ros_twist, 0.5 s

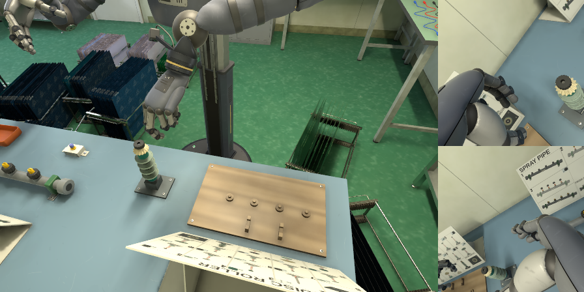R 510 -100 435, -1 90 -44, 93 -15 -33, 96, tips 15 -12 123, 21 106 124, 4 106 125, -13 107 122, -28 104 102. L 522 262 270, 0 0 -100, -99 15 0, 37, tips 15 -21 124, 23 -73 125, 6 -73 125, -10 -40 66, -21 -39 60. Base. Camera 840 617 676, -57 -38 -73, -51 86 -4

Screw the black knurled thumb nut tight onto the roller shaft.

finished: true
